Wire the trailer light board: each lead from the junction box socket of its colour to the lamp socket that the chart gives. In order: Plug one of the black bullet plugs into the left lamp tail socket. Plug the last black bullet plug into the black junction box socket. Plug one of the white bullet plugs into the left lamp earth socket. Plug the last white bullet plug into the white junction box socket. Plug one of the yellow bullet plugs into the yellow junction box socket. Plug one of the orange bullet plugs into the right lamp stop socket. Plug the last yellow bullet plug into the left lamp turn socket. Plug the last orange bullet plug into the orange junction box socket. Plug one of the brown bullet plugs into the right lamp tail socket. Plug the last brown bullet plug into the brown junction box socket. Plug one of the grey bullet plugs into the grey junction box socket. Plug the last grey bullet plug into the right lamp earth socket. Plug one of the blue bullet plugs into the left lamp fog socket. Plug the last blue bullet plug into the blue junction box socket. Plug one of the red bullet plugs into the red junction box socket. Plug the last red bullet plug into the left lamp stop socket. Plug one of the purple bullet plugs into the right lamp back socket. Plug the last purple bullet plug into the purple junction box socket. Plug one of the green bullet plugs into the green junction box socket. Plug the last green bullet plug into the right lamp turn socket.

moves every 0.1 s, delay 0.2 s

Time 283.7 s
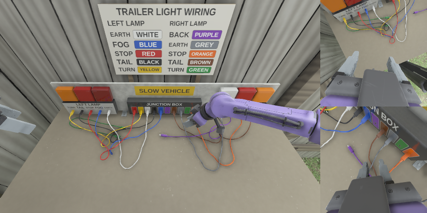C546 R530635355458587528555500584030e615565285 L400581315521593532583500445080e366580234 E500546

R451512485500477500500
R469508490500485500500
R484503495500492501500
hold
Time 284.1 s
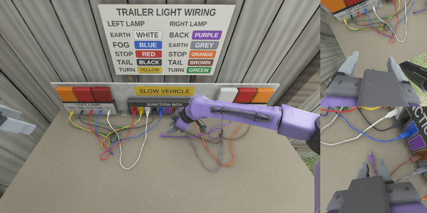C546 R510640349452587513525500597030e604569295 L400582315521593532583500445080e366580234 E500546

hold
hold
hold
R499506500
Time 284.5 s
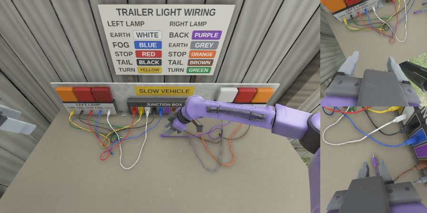C546 R507640348450586510520500598030e601570297 L400582315521593532583500445080e366580234 E500546

R498513500500499500500
R497523500500498500500
R496529501500497500500e492518505
R496529501500497500500
R496523501
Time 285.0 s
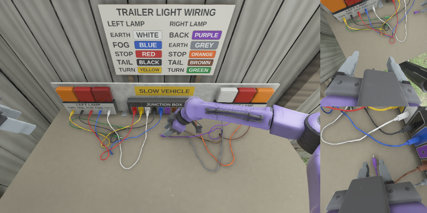C546 R506644348450586510520500598030e600572298 L400582315521593532583500445080e366580234 E500546

R497513501
R499506500500499500470
hold
hold
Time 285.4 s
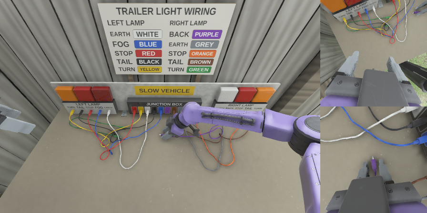C546 R505651348450586508517501599030e598576299 L400581315521593532583500445080e366580234 E500546

hold
R500499500
R500491500
R500482500500501500500
R501472502500506500500
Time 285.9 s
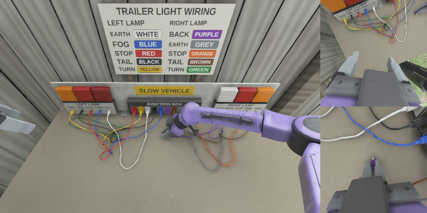C546 R505651348450586508516500599011e598576299 L400581315521593532583500445080e366580234 E500546

R501468505500513500500e505479497
R502472509500524500500e503474497
R502480513500534500500e498472499
R503488516500541500500e491471502
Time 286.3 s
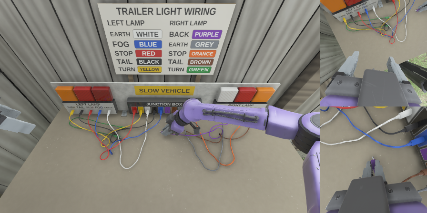C546 R505644349451586511522500598011e599572299 L400581315521593532583500445080e366580234 E500546

R504491517500545500500e486472504
R505493518500548500500e480473506
R506494517500549500500e475476508
R507494517500549500500e470479509
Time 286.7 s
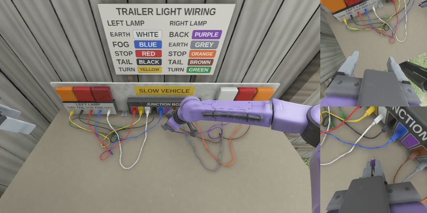C546 R506639354459587529559500581011e597563299 L400581315521593532583500445080e366580234 E500546

R507495516500548500500e466482510
R507497517500545500500e465487510
R506500518500539500500
R505505521501529500500
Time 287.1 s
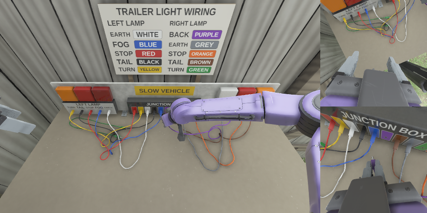C546 R508637359480587546592500539011e589556302 L400581315521593532583500445080e366580234 E500546

R503509523501520500500
R502511521
R501510517500505501500
R501507510
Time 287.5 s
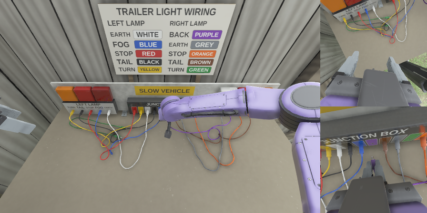C546 R510638366498587550600500503011e579554304 L400581315521593532583500445080e366580234 E500546

hold
hold
hold
hold
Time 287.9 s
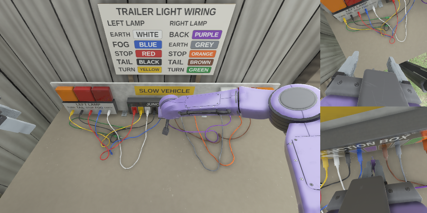C546 R510641370500587550600501499011e576556306 L400581315521593532583500445080e366580234 E500546

R500500505
R500499509499500500500
R500499513
R500499514e497507502
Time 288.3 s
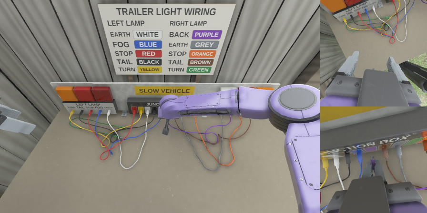C546 R510641371500587550600501499011e576557306 L400581315521593532583500445080e366580234 E500546

R500500515501500500500e495508503
R500500516502500500500e495508503
R500500519503500500500e493507503
R500500521504500500500e493508503
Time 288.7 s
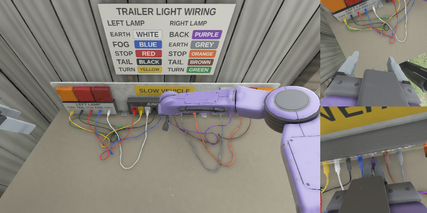C546 R510641375500587549600501499012e575558306 L400581315521593532583500445080e366580234 E500546

R500500520
R500500516503500500500
R500500508501500500500
R500500502500500501500
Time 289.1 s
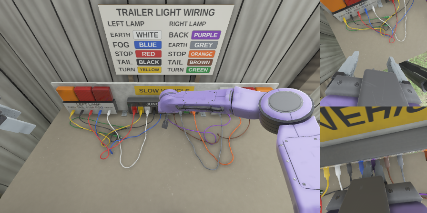C546 R510641379501587550600500499011e573561309 L400581316521592532583501445080e366580236 E500546

R500500501
hold
hold
hold
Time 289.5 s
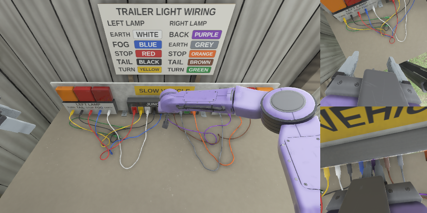C546 R510641377500587549600500499011e574560307 L400581315521593532583500445080e366580234 E500546

R499500501
hold
R499500501500500500512
hold
hold
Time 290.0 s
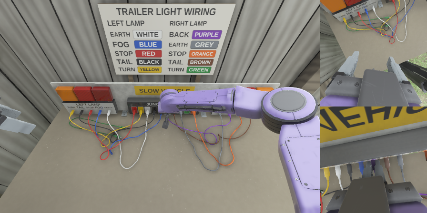C546 R510641377500587549600501499011e574560307 L400581315521593532583500445080e366580234 E500546

hold
R501496498 L499504504500500500493
R501488493 L495511511501498499500
R505477485500499500503 L490524522501496499479
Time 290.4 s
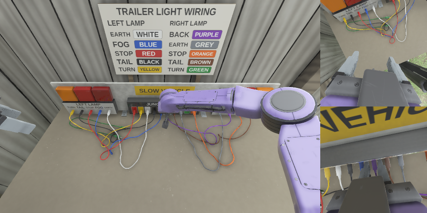C546 R510641377500587549600500499023e574560307 L400581315521593532583500445080e366580234 E500546

R512467477500498500500e526477488 L485537534502494498500
R527460469499495500506e543474481 L481547544503493498486
R543459463498492500500e560475471 L478552549504492498500
R558460459497490500507e572479460 L477554551504492499486
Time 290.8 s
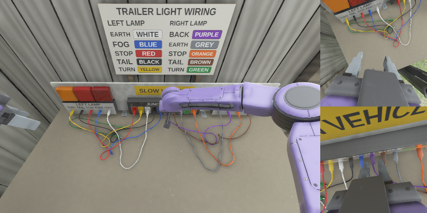C546 R512633372499587549600501500032e577555305 L397589323521592533586499448046e366580234 E500546

R565462457497489500500e577488451 L477554551504492499500
R568463456497488499507e576496443 L477555551504491499486
R568463456497488499500e572505436 L477555551505491499500
R568464456496488499507e566513431 L476555551505491499500
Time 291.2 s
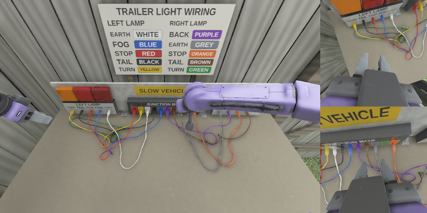C546 R530621360494588547599501511047e598548294 L389607339520590538590499456018e366579237 E500546

R568464456496488499500e560524427 L476555551505491500500
R568464455496487499507 L476553550505491500500
R568464455496487499500 L477551549504492500500
R569463456497487498506 L481544542504493500497
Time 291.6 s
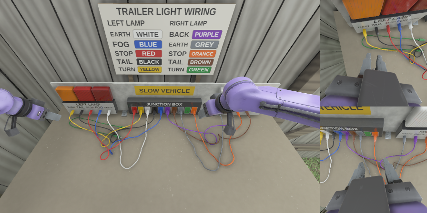C546 R552608346489589543597501524061e621551272 L382624356517588543594499465017e366573247 E500546

R568463456497488498500 L485534533503494500500e510497533
R568463456497488498507 L490521521503496500500e507501521
R569463456496487498500 L495511511
R566465457496488498507
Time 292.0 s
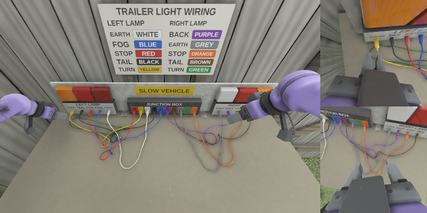C546 R573596331484591539593500537074e633565248 L376638368514587547596500472014e369568260 E500546

R561468461497489498500
R550475468497491499500
R537481477498493499500
R523488486
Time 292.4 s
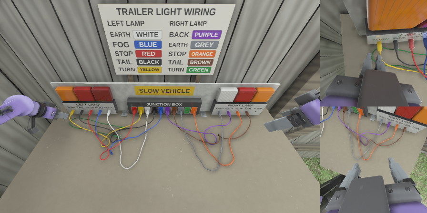C546 R594585318480592534587500549080e634578235 L375640371514586549596500473014e370568264 E500546

R512494493499498499500
hold
hold
hold
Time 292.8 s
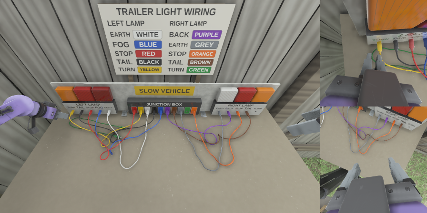C546 R602581313479592532585500553080e634582232 L375640370514586549596500473014e370568263 E500546

L499507500500499500500
L499515500500498500500
L499525502500497500500
L500530505500497500500
L501528507
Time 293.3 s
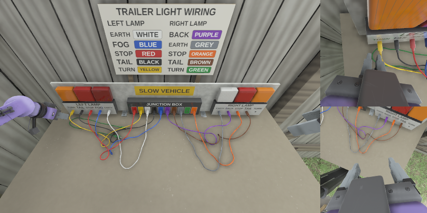C546 R602581313479593532585500553080e634582232 L375642370513586549596500474014e371569264 E500546

L501522507
L501512505
hold
hold
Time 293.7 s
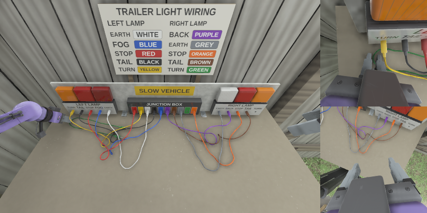C546 R602581313480593532585500553080e634582232 L375651372512586549597500476014e373570268 E500546

hold
L500500500500500500486
hold
hold
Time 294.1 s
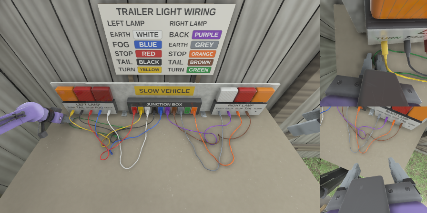C546 R602581313480593532585500553080e634582232 L375652373512586549597500476014e373570270 E500546

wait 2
L499496497
L497492492500499500500
L492487483500496500500
L486486474500493500500
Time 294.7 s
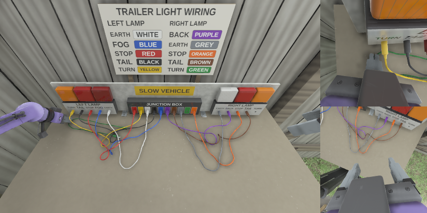C546 R602581313480593532585500553080e634582232 L375652373512586549597500476002e373570269 E500546

L479487465500489500500
L476490460500487499500
L476492456499487499500
L478493453499488500500
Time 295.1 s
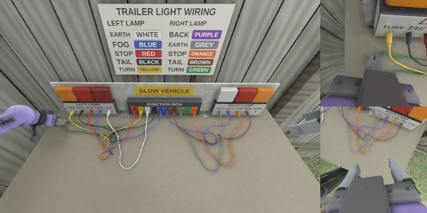C546 R602581313479593532585501553080e634582232 L370647364508586550599500484002e369570260 E500546

L482494450498489500500
L486494447498491500500e500529442
L490494443497493500500e505528443
L492493441496494500500e510527442
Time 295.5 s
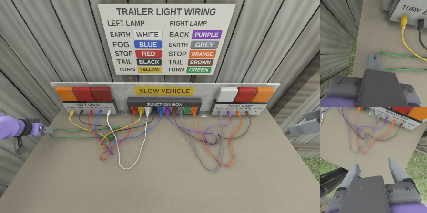C546 R602581313479593532585501553080e634582232 L363645349501587550600500498002e366577242 E500546

L494493439496495500500e514524443
L496493439496496500500e518521445
L496494439496496500500
L496494439496496500500
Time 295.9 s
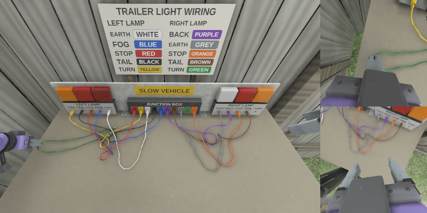C546 R602581313480593532585500553080e634581233 L361643330498588547600500505002e368586223 E500546

L496495439496496500500
L496495439496496499500
L496494439496496499500e531504453
L496494440496496499500e532503458
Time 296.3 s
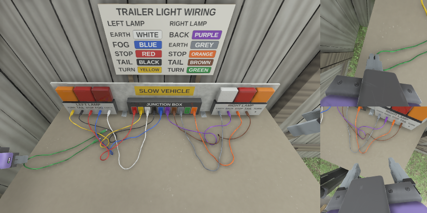C546 R602582313480593532585500553080e634582232 L360641311496590544600500510002e376591206 E500546

L496494444496496499500e532502462
L497495450496497500500e528492467
L498497462497498500500e520485475
L499498474497499500500e512482482
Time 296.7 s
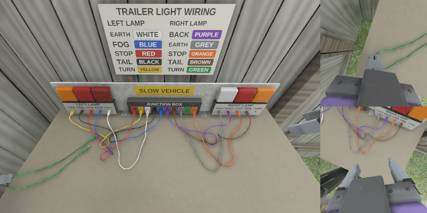C546 R602581313479593532585500553080e634582233 L358639292494591540599500515002e386593191 E500546

L499499486e505486491
Le502493496
hold
hold
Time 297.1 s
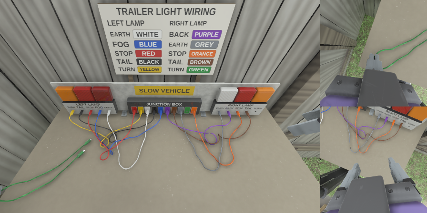C546 R602581313479593532585500553080e634581233 L358638283494592538599500516002e391588184 E500546

hold
L504490505502501500500
L508477512504502500500
L516458523507503501500
L522444531509504501500e489494508
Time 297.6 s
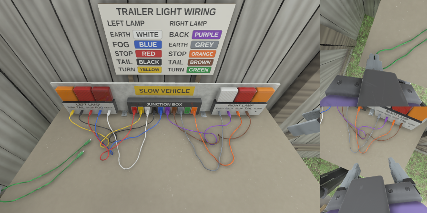C546 R602581313480593532585500553080e634582232 L358637284494592538599500516002e391588184 E500546

L527434537511504501500e485493512
L528429539511505501500e480493518
L529427540512505501500e477491523
L531425540512505501500e474489529
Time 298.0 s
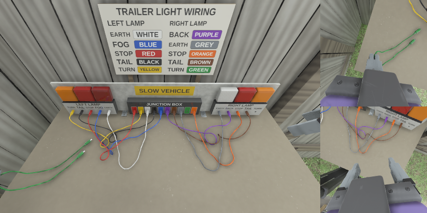C546 R602581313480593532585500553080e634582232 L365619293494588547599500512002e388585186 E500546

L534425538512505501500
L538426536512505500500
L542428534512506500500
L546431532512506500500
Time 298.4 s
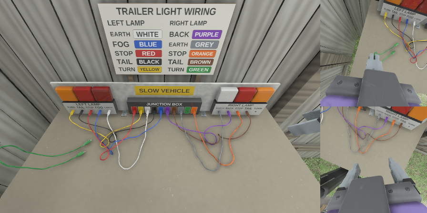C546 R602581313480593532585500553080e634581233 L375595306496581558600500506002e380582195 E500546

L549436529511507500500
L553442525510507499500
L557450522509508499500
L561456519508509499500
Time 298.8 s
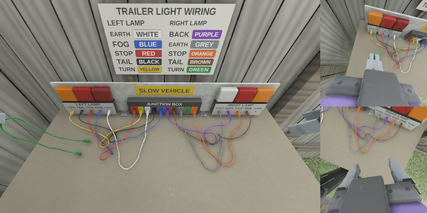C546 R602581313480593532585500553080e634581233 L390573316500574568600500500002e372576207 E500546

L565462516508510499500
L568467513507511499500
L571472511506512499500
L572476510505512499500
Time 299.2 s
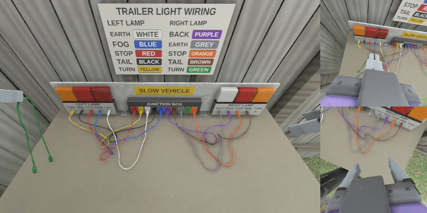C546 R602581313480593532585500553080e634581233 L409559322507568573600500490002e367572224 E500546

L572482509504512499500e505483563
L573487509503512499500e508481560
L574495507502512499500
L575502506501512500500
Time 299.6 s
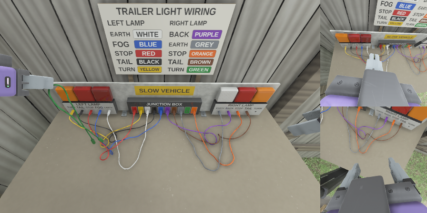C546 R602581313480593532585500553080e634582232 L433552325518564575597500477002e366567244 E500546

L575510505500512500500
L575516505499512500500
L575523502499512500500e529487552
L574527500498512501500e533490552
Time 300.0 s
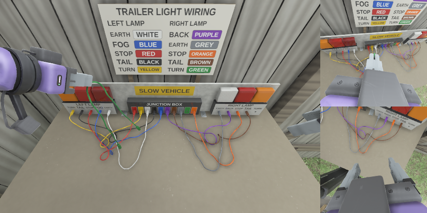C546 R602581313480593532585500553080e634582232 L457553327527563573594500465002e371560263 E500546

L573530497498512501500e537494551
L571532495498512501500e541496548
L568535493497511501500e542498544
L565539490496510501500e543500540
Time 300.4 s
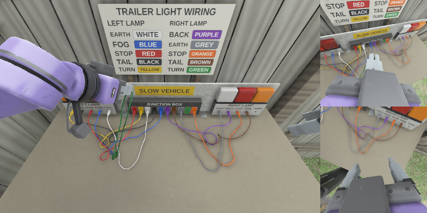C546 R602581313480593532585500553080e634582232 L481561327535565567588501453002e382556280 E500546

L561543487496508502500e546501537
L558548483495507503500e548503534
L554553480494505504500e551503531
L551557477493504505500e553505528
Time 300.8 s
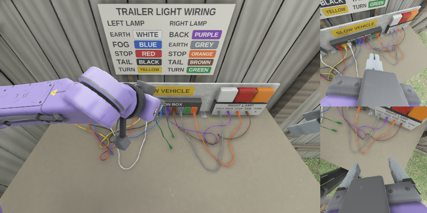C546 R602581313480593532585500553080e634581232 L502574324541568561583500444002e396555294 E500546

L549561474492502505500e556509526
L547563472492502505500e559511522
L547564471492501505500e562515519
L547565471491501506500e561519516
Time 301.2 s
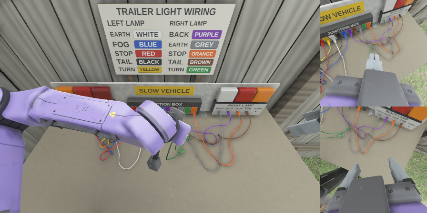C546 R602581313480593532585500553080e634581232 L519592317539575554581501441002e413556304 E500546

L546565470491501506500e563523511
L546565470491502506500e562525506
L546565471492502506500e562530501
L547564471492502506500e562533496
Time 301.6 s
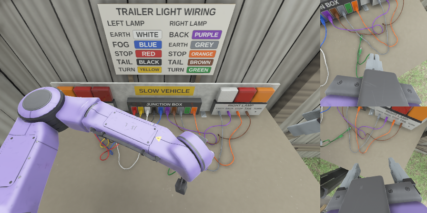C546 R602581313480593532585500553080e634581232 L534612307534582546580501440002e434561309 E500546

L547565471492501506500e559540491
L546563471492501505500e555545486
L542559473492501505500e551541482
L537551476493501504500e542535481
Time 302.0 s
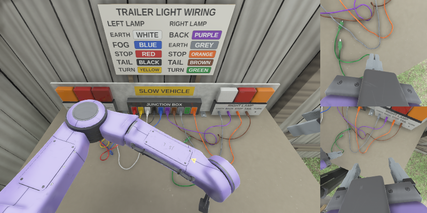C546 R602582313480593532585500553080e634582232 L549634298528588538579501439002e454571309 E500546

L528539482494501503500
L519527488496501502522
L510515494
hold
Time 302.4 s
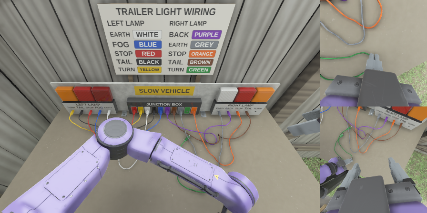C546 R602581313480593532585500553080e633581232 L561649290524592531578501438005e469582303 E500546

hold
L500500500
L500492500
L500482500
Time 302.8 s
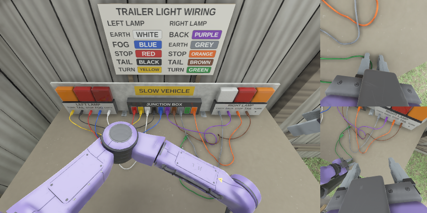C546 R602581313480593532585500553080e634582232 L563652289524592530578500437024e473584301 E500546

L500466500e499484503
L499456500e497481504
L499457499e498482503
L499466500e498486502
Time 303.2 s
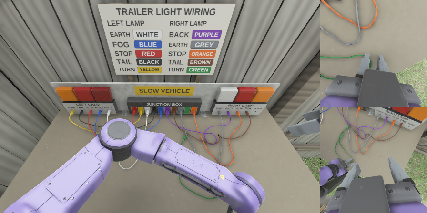C546 R602581313479593532585501553080e634581232 L563645289524592530578500437024e472582301 E500546

L500480500
hold
R500500500
hold
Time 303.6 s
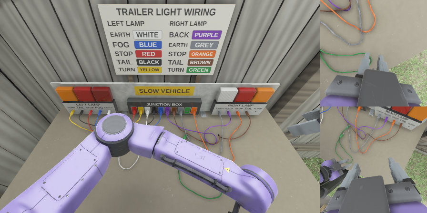C546 R602582313480593532585500553080e634582232 L563635289524592530578500437024e471577302 E500546

hold
L493500511501499500500
L485499524501498499503
L473499544502496498500e465501515
L465499558503495497500e454503517
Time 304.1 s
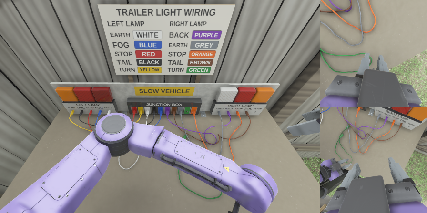C546 R602582313479593532585500553080e633582232 L562635291524592530578501438026e471577303 E500546

L459499567504495497500e448506516
L457499571505494497503e447505513
L456502571505494497500e446505510
L457505570504494497500e449507506
